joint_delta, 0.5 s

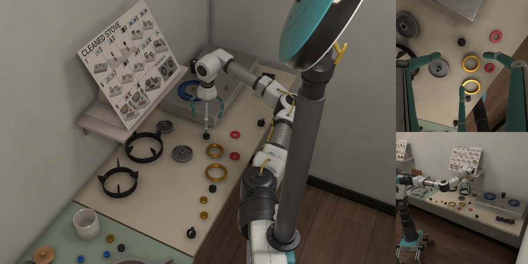R joints 91 115 -80 80 -92 99 -5, 196 -750 154, 0 0 -100, -86 51 0, 111, tips 0 -62 199, 53 31 200, -53 31 200. Torso joints 374. Base. Camera 182 609 1434, 3 -71 -70, -100 -4 0

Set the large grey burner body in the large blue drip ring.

R494471481524510477439501t500500500i499499500m500500500 B500500500
